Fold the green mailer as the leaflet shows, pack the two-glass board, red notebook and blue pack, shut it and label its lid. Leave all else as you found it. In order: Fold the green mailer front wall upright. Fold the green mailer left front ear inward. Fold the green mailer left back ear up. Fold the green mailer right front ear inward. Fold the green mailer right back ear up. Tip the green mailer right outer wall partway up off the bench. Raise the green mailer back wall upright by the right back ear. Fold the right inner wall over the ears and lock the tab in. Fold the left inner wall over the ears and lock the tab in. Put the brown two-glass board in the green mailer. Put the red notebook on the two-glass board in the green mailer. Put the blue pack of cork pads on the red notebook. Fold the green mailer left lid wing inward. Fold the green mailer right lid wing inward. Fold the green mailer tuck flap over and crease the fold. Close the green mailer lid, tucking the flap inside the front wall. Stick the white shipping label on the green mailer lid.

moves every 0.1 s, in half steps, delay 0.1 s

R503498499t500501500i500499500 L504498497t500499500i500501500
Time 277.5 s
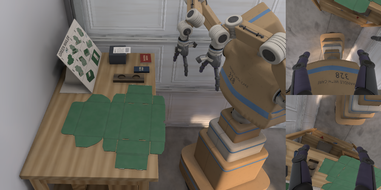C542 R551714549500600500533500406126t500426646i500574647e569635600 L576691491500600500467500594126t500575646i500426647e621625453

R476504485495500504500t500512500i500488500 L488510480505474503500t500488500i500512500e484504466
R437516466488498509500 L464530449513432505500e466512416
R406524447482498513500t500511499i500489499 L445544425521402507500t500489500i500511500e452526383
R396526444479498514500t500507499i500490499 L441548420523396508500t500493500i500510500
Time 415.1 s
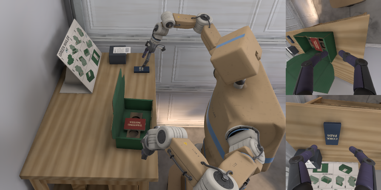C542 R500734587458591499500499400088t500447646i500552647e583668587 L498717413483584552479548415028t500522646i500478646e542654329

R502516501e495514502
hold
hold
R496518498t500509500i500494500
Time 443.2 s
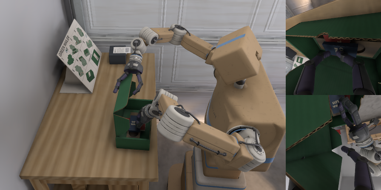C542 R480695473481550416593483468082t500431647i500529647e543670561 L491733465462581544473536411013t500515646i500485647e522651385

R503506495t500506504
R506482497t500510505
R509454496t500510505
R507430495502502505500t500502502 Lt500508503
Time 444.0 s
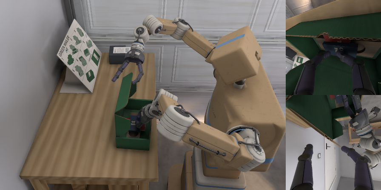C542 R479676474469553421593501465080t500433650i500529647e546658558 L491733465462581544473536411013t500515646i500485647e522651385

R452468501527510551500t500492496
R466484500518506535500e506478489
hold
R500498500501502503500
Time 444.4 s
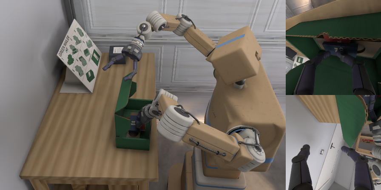C542 R471672474454553429589528463088t500425646i500529647e548652556 L491733465462581544473536411013t500515646i500485647e522651385

hold
R501502498
R504522497500500504500
R508544498500498509500
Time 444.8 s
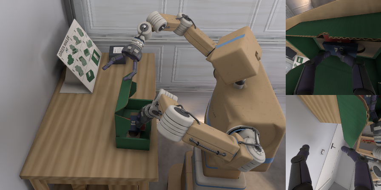C542 R471674474452552429588529462088t500425646i500529647e548654557 L491733465462581544473536411013t500515646i500485647e522651385

R515550497501498512500
R522546496501496512500
R530538496501496512500
R531534494501496510500
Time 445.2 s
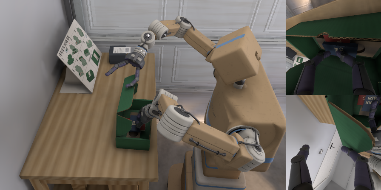C542 R475684474450548428586536464088t500425646i500529647e549661563 L491733465462581544473536411013t500515646i500485647e522651385

R529532493501496510500i500501500
R523530494501496510500
R515518497i500502500
Ri500503501
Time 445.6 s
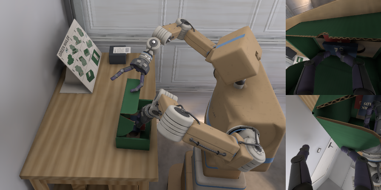C542 R480689473448545427584542466086t500425646i500528646e550665567 L491733465462581544473536411013t500515646i500485647e522651385

Ri500505501
R500502500i500507502
R500504500500500496500i500508502
R505516498493496478500i500510502
R508528498486494458500i500510502
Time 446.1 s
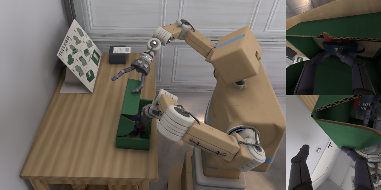C542 R480689473450546427586539466088t500425646i500529647e550666567 L491733465462581544473536411013t500515646i500485647e522651385

R504528497482496449500
R496524498482496445500i500507501
R492524498481496442500i500502500
R490522497481498447500i500496499
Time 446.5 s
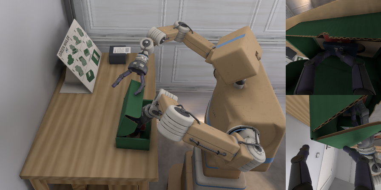C542 R481694474470550419594502467095t500425646i500536648e546669564 L491733465462581544473536411013t500515646i500485647e522651385

R495514497488500467500t500501500
R499506497496500486500i500494499
hold
Ri500496499
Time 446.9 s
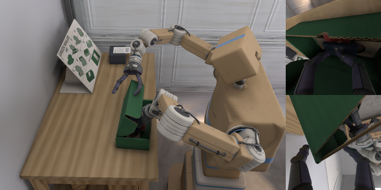C542 R480697473481549415593480468093t500426646i500536647e544671561 L491733465462581544473536411013t500515646i500485647e522651385

Rt500506500i500501500
Rt500511503
Rt500520505i500493500
Rt500520504i500488500
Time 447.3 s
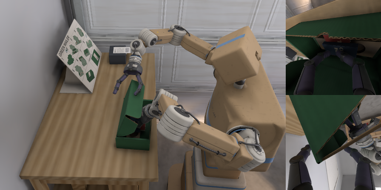C542 R480697474481549415593480468084t500437649i500537647e544671561 L491733465462581544473536411013t500515646i500485647e522651385

Rt500516502
Rt500510500i500490499
Rt500509499 Lt500508502
Rt500508498
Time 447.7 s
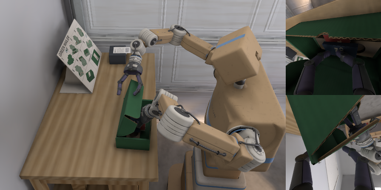C542 R480697473481548415593480468061t500455650i500532647e544671561 L491733465462581544473536411013t500515646i500485647e522651385

Rt500509498
Rt500509497
Rt500508497
Rt500505498
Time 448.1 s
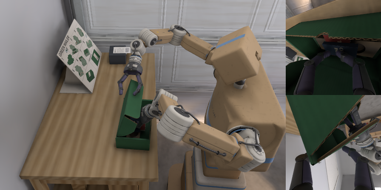C542 R480697473481548415593480468049t500467647i500532647e544671561 L491733465462581544473536411013t500515645i500485647e522651385

hold
R501502498i500498499 L505498491
R501504498t500505499i500491498 L521466461503502495500
R504508497502498501500t500506499i500489498 L536432424506504489500t500507503
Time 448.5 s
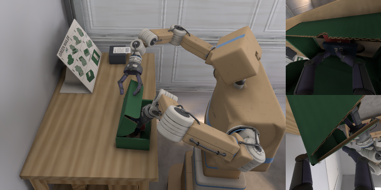C542 R480697473481548414593480468047t500469646i500533647e544671561 L492731462463582544473537411019t500520647i500485647e522650381

R506508497 L534426391507504488500t500499500e533464366
R509512496503496504500i500490498 L523448374506504485500t500494499e539486355
R528526495504488518500t500498501i500498500 L514466364505504482500t500494498e544510351
R550542491509480534500 L507476361505502482500e552526357
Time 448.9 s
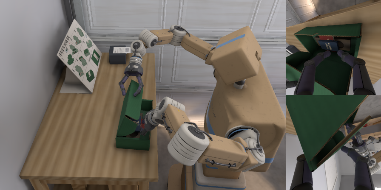C542 R483699472483548414595485472038t500474645i500529646e544672563 L497720438472583549475543413016t500517647i500485647e530646353

R563554488515478551500 L506478358503502481500e561534369
R561554487521480563500e529512534 L507482370503502481500e561536394
R553552490521484563500i500497500e527510530 L506488412502502488500e541524436
R542548493516488554500
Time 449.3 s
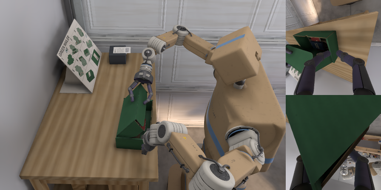C542 R494710470474550417596526486042t500471646i500530647e551676570 L498717413482583552479548415014t500516646i500485647e542653330

R531546496512494545500i500496500 L502496496
R524544497509498543500t500501499
R522544498507498542500
R519540499504500539500i500495500
